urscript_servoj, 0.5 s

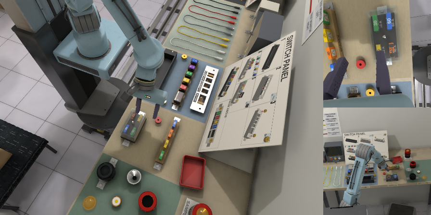R joints 46 24 23 115 -74 50 -85, 455 -303 99, 3 -52 -85, -100 -5 -1, 50. Torso joints 468. Camera 619 -590 715, -14 46 -88, 93 37 4
servoj([0.7974, 0.4257, 0.4007, 2.0114, -1.2859, 0.8659, -1.4852])
rq_move(78)
set_torso([0.468])

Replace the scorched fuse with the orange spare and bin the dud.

servoj([0.6999, 0.4111, 0.2251, 2.1694, -1.7154, 0.8860, -1.0543])
rq_move(25)
